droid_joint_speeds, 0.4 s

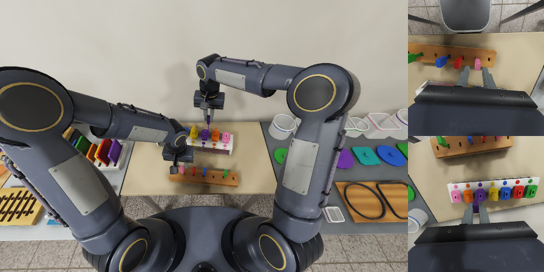R joints -20 41 11 78 -26 74 48, 502 -27 248, -1 0 -100, 14 99 0, 12. L joints -24 28 2 124 -30 41 44, 338 88 136, 0 0 -100, 11 99 0, 30. Torso joints 524. Base. Camera 46 -1 747, 58 -1 -81, -1 -100 0

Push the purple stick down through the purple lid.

[-0.01, 0.24, -0.04, -0.19, -0.03, -0.06, 0.00, 1.00, 0.00, 0.01, -0.01, 0.01, -0.01, -0.02, 0.01, 0.73, 0.000, 0.000, 0.000, 0.000]
